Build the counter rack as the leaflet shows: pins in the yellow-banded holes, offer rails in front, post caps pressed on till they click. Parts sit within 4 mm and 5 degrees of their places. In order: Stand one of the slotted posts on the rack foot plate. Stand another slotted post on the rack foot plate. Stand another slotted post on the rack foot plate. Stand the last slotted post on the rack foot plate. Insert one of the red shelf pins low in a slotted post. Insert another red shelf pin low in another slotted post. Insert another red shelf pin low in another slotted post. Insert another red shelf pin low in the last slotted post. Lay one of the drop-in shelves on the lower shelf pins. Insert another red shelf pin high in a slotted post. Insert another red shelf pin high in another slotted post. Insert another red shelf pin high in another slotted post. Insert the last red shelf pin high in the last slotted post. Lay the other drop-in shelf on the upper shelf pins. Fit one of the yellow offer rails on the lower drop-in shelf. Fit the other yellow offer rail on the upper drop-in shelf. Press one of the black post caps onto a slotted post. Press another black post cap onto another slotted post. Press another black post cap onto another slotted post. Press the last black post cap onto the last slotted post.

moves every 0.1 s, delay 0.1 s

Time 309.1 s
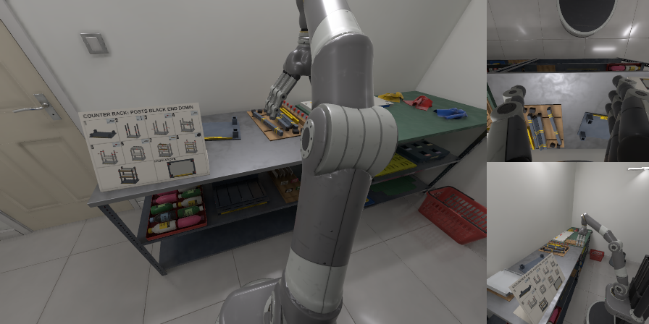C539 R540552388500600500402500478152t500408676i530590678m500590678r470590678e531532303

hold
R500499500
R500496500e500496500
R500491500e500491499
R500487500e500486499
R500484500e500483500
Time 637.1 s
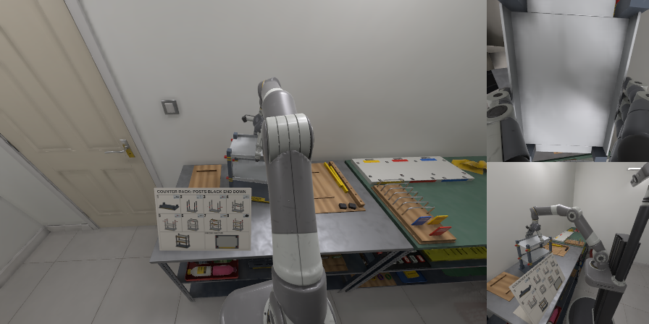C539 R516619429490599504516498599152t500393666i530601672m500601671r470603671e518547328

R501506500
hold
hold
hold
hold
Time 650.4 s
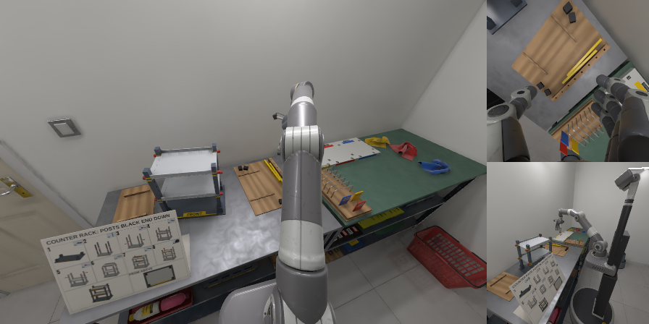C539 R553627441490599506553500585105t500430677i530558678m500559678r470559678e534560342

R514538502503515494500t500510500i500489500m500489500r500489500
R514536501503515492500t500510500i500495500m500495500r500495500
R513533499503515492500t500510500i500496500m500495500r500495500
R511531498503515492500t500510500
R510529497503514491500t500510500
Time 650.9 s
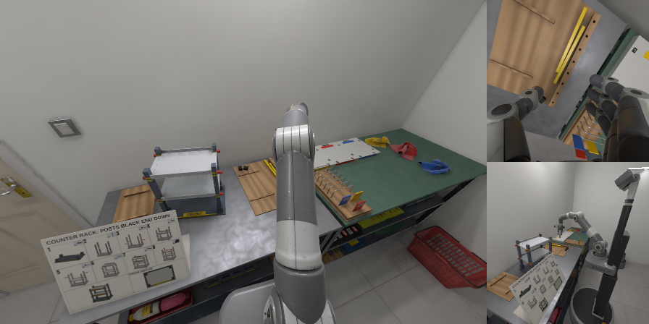C539 R561647442504599511574490566081t500443677i530547678m500547678r470547678e529560342

R508528497504512490500t500501499i500497499m500498499r500498499
R505526496504512490500t500507499i500494499m500494499r500494499
R503524496504511490500t500501499i500499500m500499500r500499500
R502522496504510489500t500508499i500498500m500497500r500497500
R500521495505509489500t500501500i500503500m500503500r500503500
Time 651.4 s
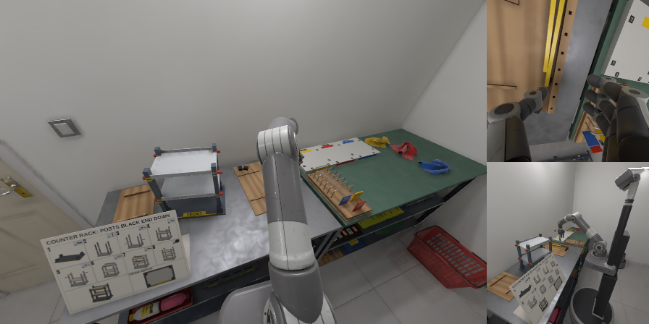C539 R565662440524596514584472546069t500451676i530543678m500543678r470543678e518562343

R499521495505508489500i500502500
R499523495504508489500
R498524497503506492500
R498522498502504495500
R501512498501502497500
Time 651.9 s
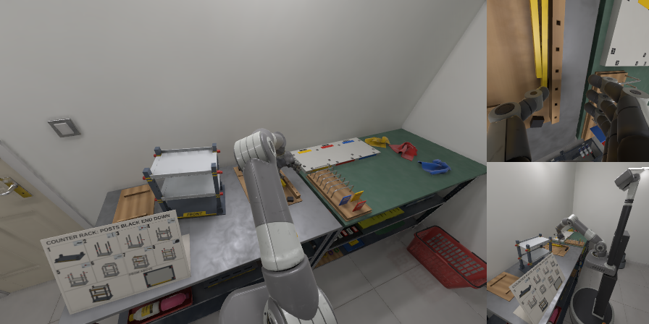C539 R565674438542589516584455531070t500452676i530545678m500545678r470545678e504568345

R500504499
hold
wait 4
R501500501
hold
hold
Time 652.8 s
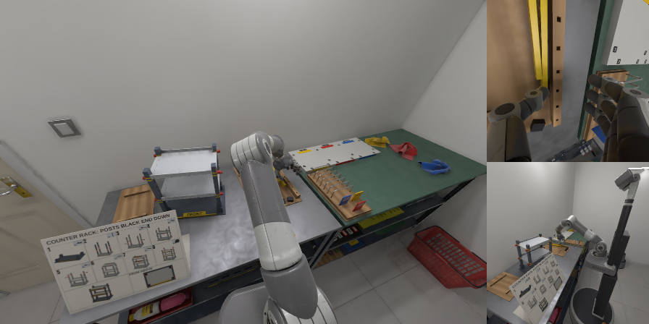C539 R565676438544588516583453530070t500452676i530545678m500546678r470545678e501570346

hold
R497507498501500500500
R495514497
R496517498
R499518500
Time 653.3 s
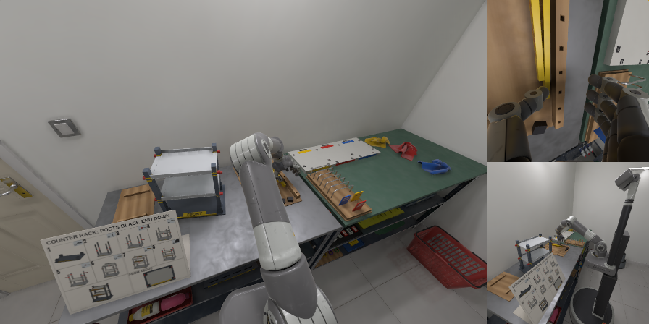C539 R564680438544588516583453530070t500452676i530545678m500546678r470545678e500571346

R501516502
R501511503
R497505504
R493502504
R489500503
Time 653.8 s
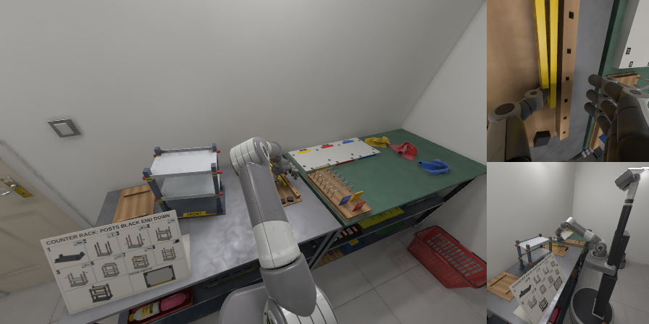C539 R564686439544588516583453530070t500453676i530545678m500546678r470545678e500576349

R488500502
R488500502
R489500503
R489500503
R488500503
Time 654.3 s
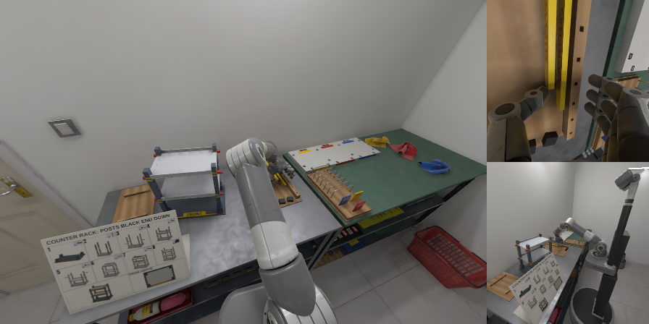C539 R558686440544588516583453530069t500453676i530545678m500546678r470545678e497577348

R488500503
R488500503
R489500503
R490499502
R494492499
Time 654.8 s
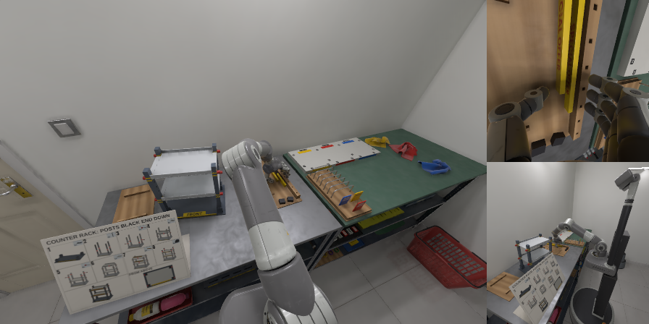C539 R551686442544588516583453530070t500453676i530545678m500546678r470545678e494578348

R498484497
R501478498
R501478499
R500487500
R500496500
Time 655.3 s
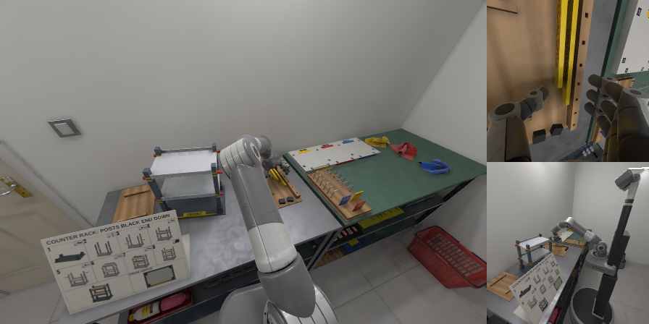C539 R550678441544588517583453530070t500452676i530545678m500546678r470545678e493573345

hold
hold
R502500501500494500500
R504500502499488501500
R506500502499485501500
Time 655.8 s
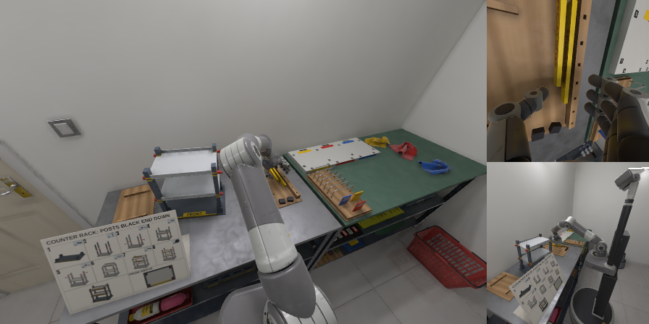C539 R550677441544588518582453533070t500452676i530545678m500546678r470545678e494572344

R507501503499483501500
R507501503499482501500
R508500504499482502500
R508501504499482502500
R508501503499482501500
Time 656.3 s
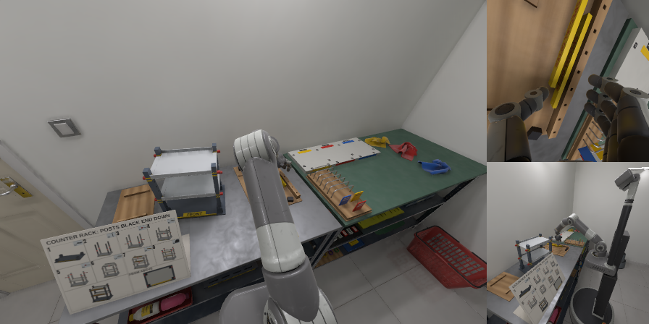C539 R553678443534590528568455559070t500452676i530545678m500546678r470545678e505565343

R507500503499481501500
R507501503499481502500
R508501504499482502500
R507502504499483502500
R505507503500486502500
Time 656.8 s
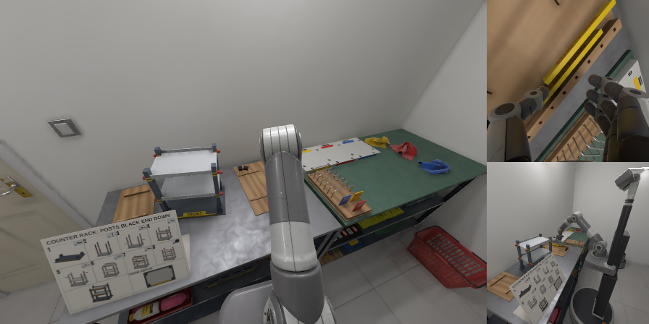C539 R557678446521591536544458580070t500452676i530545678m500546678r470545678e521560342

R504513501500491501500
R502519501500495501500
R500520501
R501513502500500500500
R499505504
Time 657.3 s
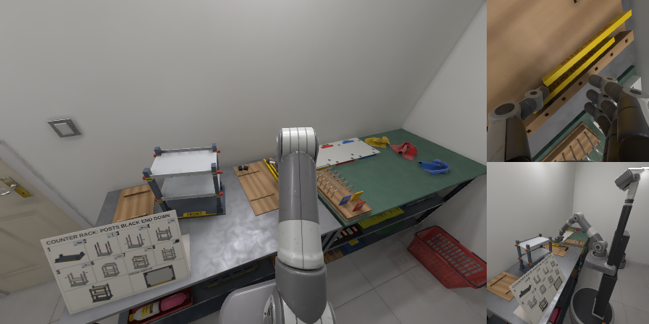C539 R559686447514591538531459586070t500452676i530545678m500546678r470545678e531562344

R496500504
R494500502
R493500502
R493500503
hold
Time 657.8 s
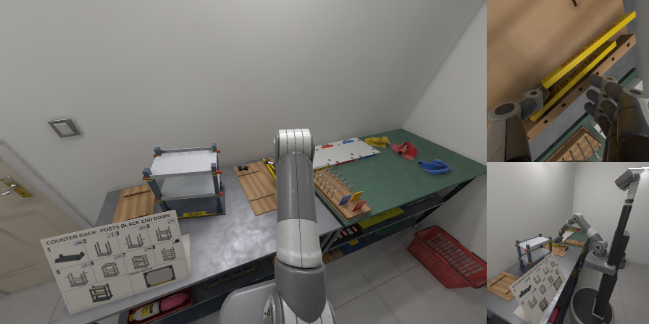C539 R556687448514591538531459586070t500452676i530545678m500546678r470545678e529564345

hold
R500500500
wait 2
R502500501
R504499502
R503499503
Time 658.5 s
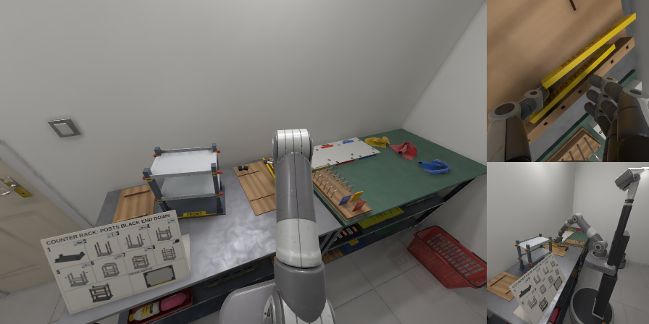C539 R556687449514591538531459586070t500452676i530545678m500546678r470545678e529564346

R500500503
R495500501
R490499498
R486499497
R486500497
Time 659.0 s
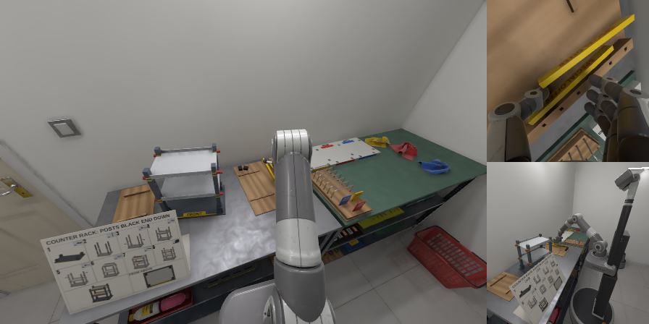C539 R554687450514591538531459586070t500452676i530545678m500546678r470545678e528565346

R487500497
R488499497
R494493498
R500487498
R502480499
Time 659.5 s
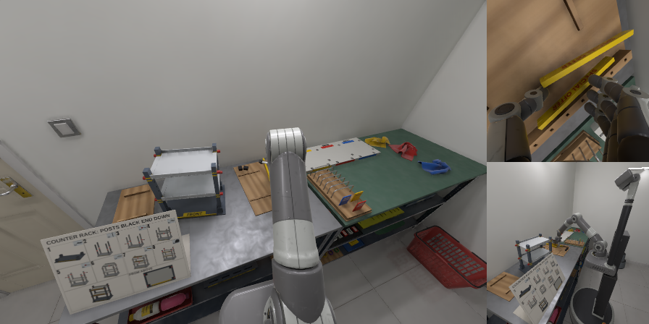C539 R548686448514591538531459586070t500452676i530545678m500546678r470545678e524563344

R501478499
R500486500
hold
hold
R500500500
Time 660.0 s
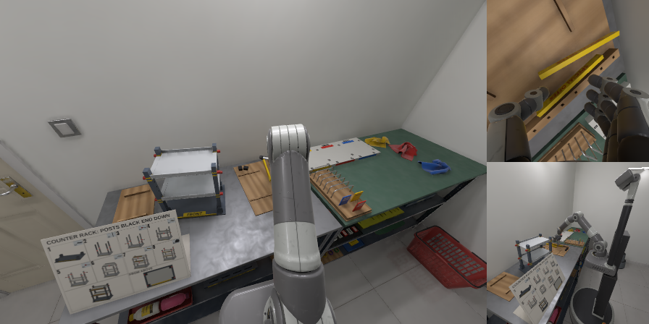C539 R549678448514591538531459586070t500452676i530545678m500546678r470546678e524559341

R500498500500501500500t500504500i500496500m500496500r500496500
R499493502499504501500t500512500i500488500m500488500r500488500
R497489505498508502500t500512500i500488500
R496491508497512503500t500512500i500488500m500488500r500489500
R495497510497516504500t500512500i500488500m500488500r500489500
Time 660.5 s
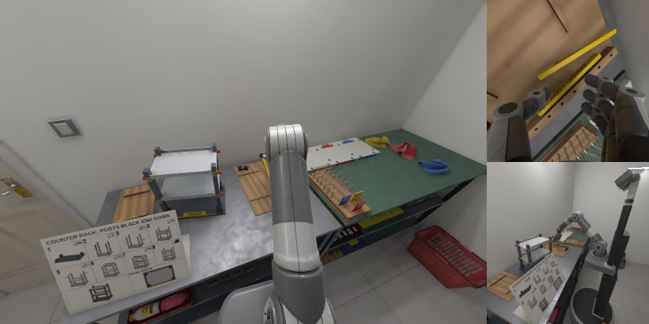C539 R548675449515592536537461584053t500460676i530536678m500537678r470537678e522559342

R494501511496517504500t500512500i500488500m500489500r500489500
R494502510496518504500t500512500i500494500m500489500r500489500
R494501509497518504500t500505500i500495500m500496500r500496500
R494500508497518503500t500505500i500496500m500496500r500496500
R494500508497518502500t500504499m500499500r500499500
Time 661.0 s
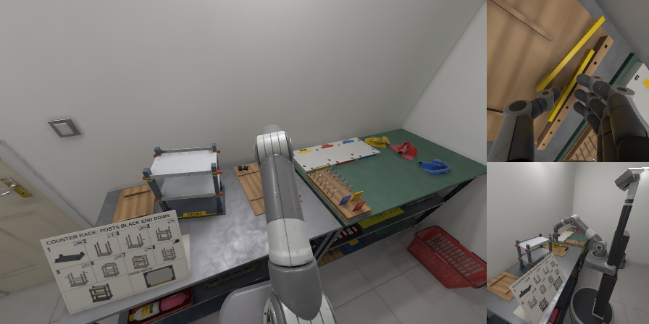C539 R545675454517595524566470569023t500475676i530523678m500522678r470523678e517569348

R494501507498518502500t500502500i500498500m500498500r500498500
R493501506498518502500t500504499i500498500
R493499505498518502500t500500501i500499500
R493500505498518501500t500499500i500501500
R493500504498518501500i500501500
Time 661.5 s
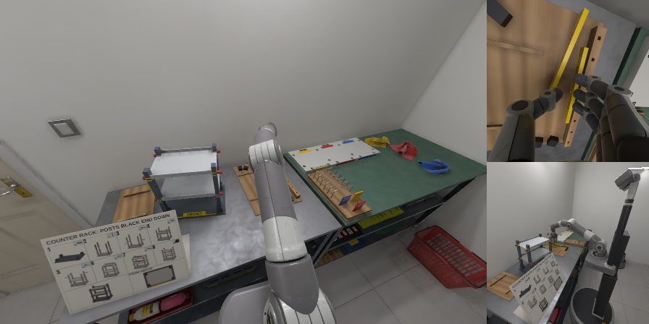C539 R542675457520597513587477543018t500479676i530519678m500520678r470521678e513581355

R491501503498518501500t500499500
R492503502499517500500
R494510501499512500500
R496515501499508500500
R499511500
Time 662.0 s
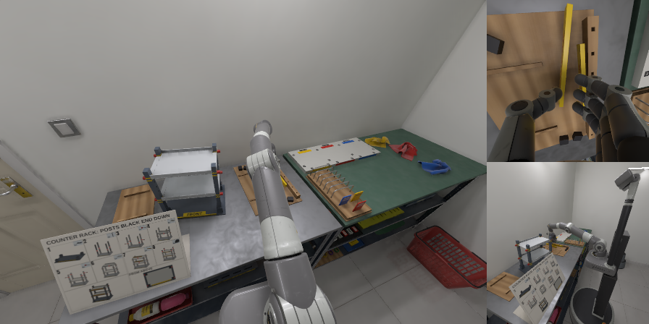C539 R537677459521598504596478515019t500478676i530520678m500520678r470521678e513593359

R500504500
hold
hold
R500509500500500501500
R500517500
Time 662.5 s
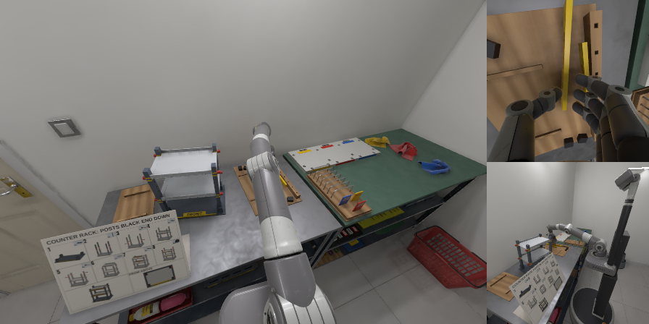C539 R537680459522598503597478512019t500478676i530520678m500520678r470521678e513596360

R501518500
R501515501
R500514500
R500512500t500504500i500496500m500496500r500497500
R501506500t500505500i500495500r500496500
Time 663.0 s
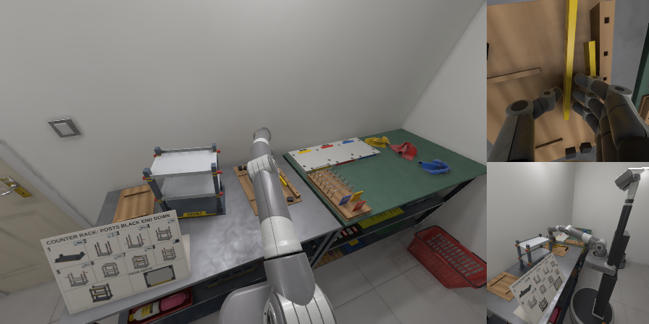C539 R537688459521598502597479512019t500478676i530520678m500520678r470521678e513600361

R502501500t500505500i500495500m500496500r500496500
Rt500505500i500495500m500495500r500496500
Rt500505500i500495500r500496500
Rt500499500i500498500m500499500r500496500
Rt500503499i500498499m500499499r500499500
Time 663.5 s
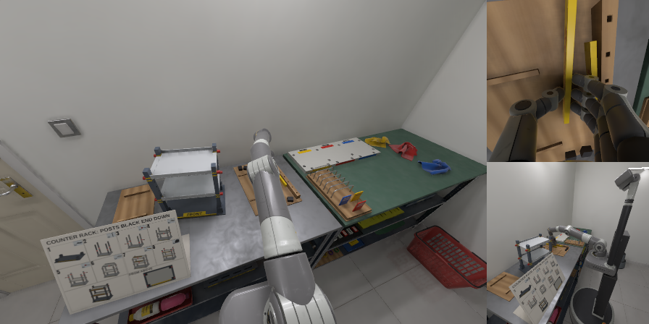C539 R538690459521598503597479512009t500483676i530515679m500515678r470516678e513601361

Rt500508497i500496498m500496499r500498499
R500499500t500514494i500493497m500494498r500496498
R500491500t500515493i500492497m500493497r500494497
R500483500m500492497r500493497
R500486500t500514494
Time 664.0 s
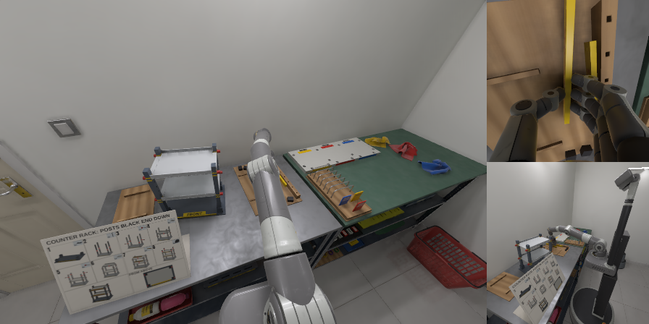C539 R538689459521598502597479512007t500484676i530513678m500514678r470515678e513600361

hold
hold
hold
R500499499
R500493497
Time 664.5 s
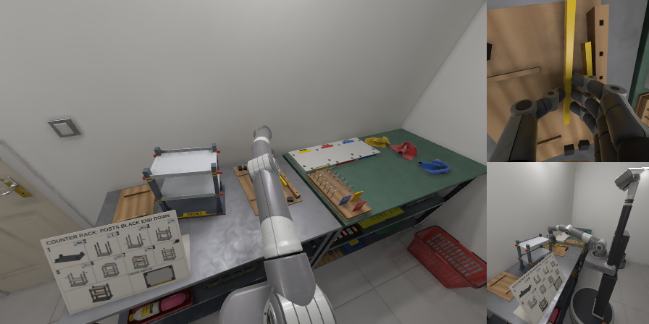C539 R538685459521598502597479512006t500484675i530513678m500514678r470515677e513599361

R501482492498498500500
R502471482495494500500
R503464469491490500500
R503461459489487501500
R502462454487485501500
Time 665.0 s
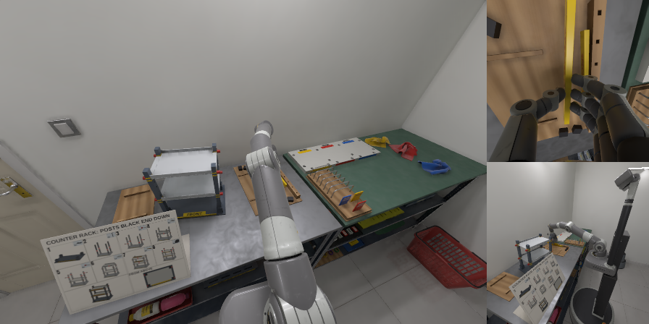C539 R539674451521598497596480521006t500484675i530513678m500514678r470515677e511587357

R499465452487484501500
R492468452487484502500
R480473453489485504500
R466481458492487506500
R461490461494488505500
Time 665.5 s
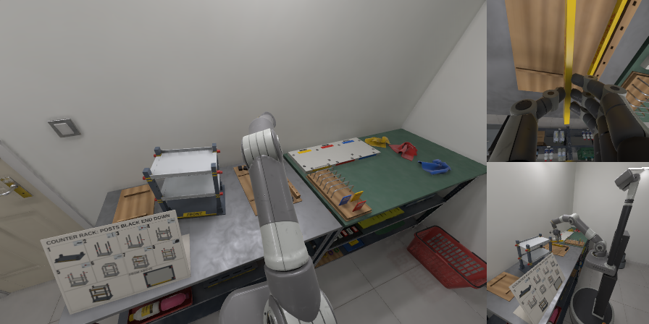C539 R535656425519597484585492552006t500484675i530513678m500514678r470515677e507563342

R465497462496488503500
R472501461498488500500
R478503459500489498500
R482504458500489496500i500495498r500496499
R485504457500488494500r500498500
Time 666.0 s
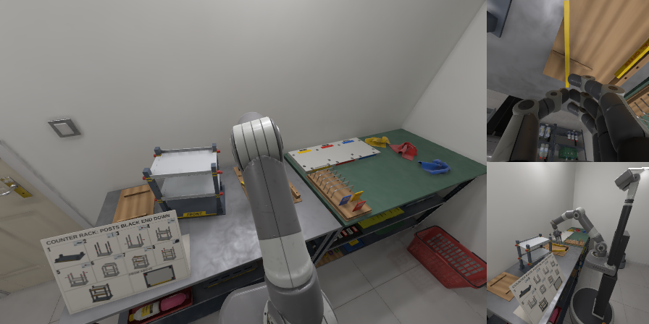C539 R518654404520597484571497570000t500492672i530507676m500511677r470509675e502547324

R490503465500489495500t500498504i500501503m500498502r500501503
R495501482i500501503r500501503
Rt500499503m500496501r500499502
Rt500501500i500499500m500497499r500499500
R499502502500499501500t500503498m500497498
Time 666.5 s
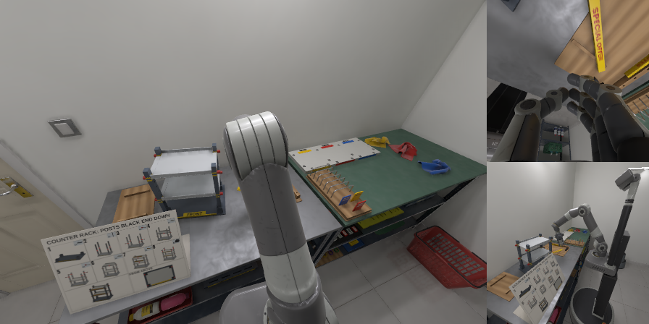C539 R513655390528595488560492579000t500490676i530507678m500511679r470509678e500540313

R498510509500496503500t500496499i500505500m500503499r500505500
R497518520500493506500t500486500i500515500m500512499r500514500
R496525529500489509500t500481501i500515500m500513500r500516501
R496527533501487511500i500516500m500513500r500514500
R498526536502487512500
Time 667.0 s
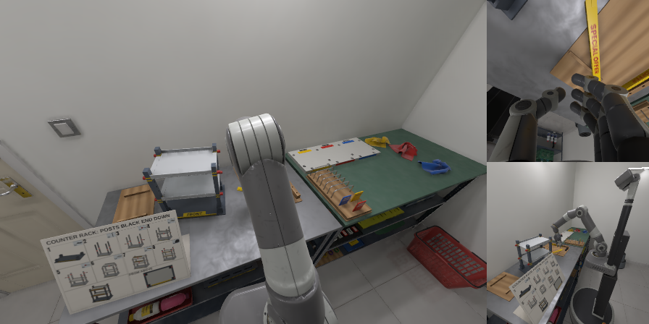C539 R511663397521597490552497585015t500480676i530517678m500519678r470519678e501544320

R500524539503487511500
R502523536505487511500
R504522529505488510500
R504522518504492507500
R502520509503497504500
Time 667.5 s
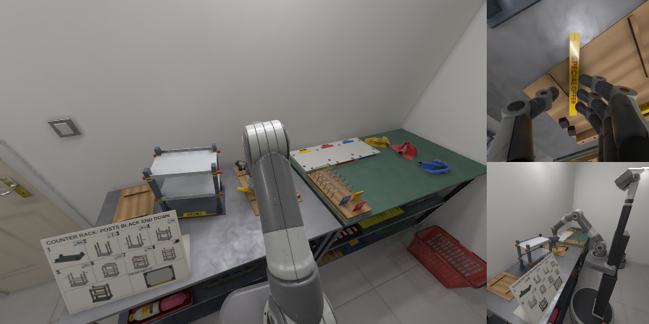C539 R511676416503600497530502595032t500471676i530527678m500527678r470527678e509554335

R500511503502499502500
hold
hold
hold
R501509500
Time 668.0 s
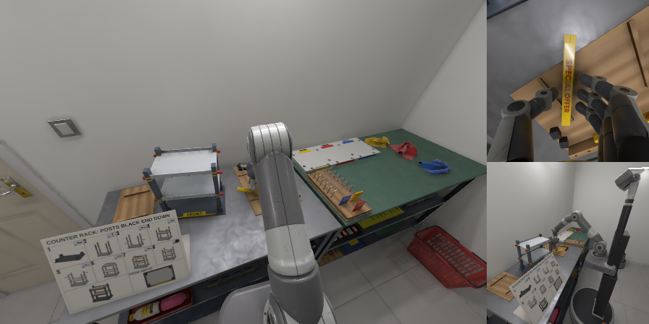C539 R512682419500600500527500596032t500471676i530527678m500527678r470527678e511556338

R501517499
R501520499
R501516499
R501513499
R501510500
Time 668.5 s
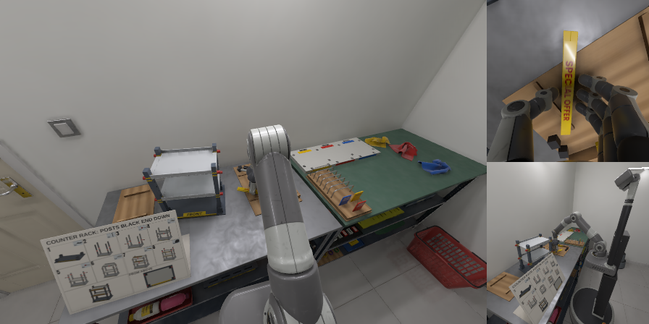C539 R512689418500600500527500596032t500471676i530527678m500527678r470527678e511560340

R500506500
hold
Rt500506500i500495500m500495500r500496500
hold
Rm500495500r500496500
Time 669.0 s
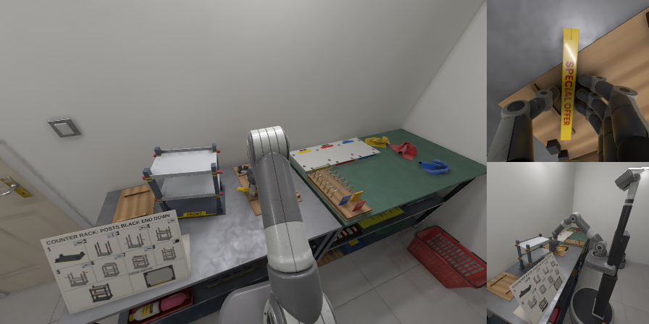C539 R512692418500600500527500596031t500472676i530527678m500526678r470526678e511561342

Rt500506500i500495500m500495500r500496500
Rt500506500i500495500m500495500r500496500
Rt500503500m500499500r500496500
R501502501501500499500i500500499m500499499r500501500
Rt500508497i500498499m500496498r500498499
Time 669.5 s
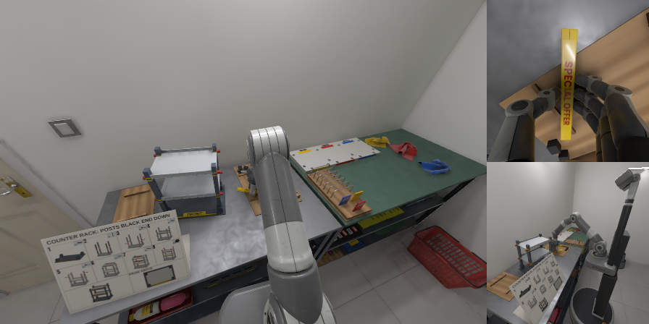C539 R512691418500600500527501596021t500476677i530520678m500520679r470521678e511561342

Rt500514495i500495498m500493498r500495498
Rt500517493i500493498m500492497r500493497
Rr500493498
Ri500493498
R500501500t500514495m500491498r500493498
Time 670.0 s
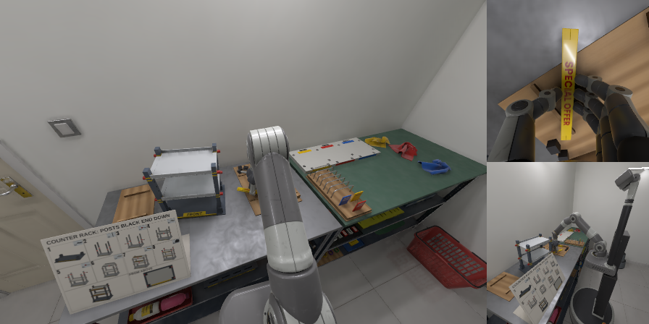C539 R512692418500600500527500596019t500478676i530520678m500520678r470521678e511561342

hold
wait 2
R500497500
R500491500
R500485500
R500483500
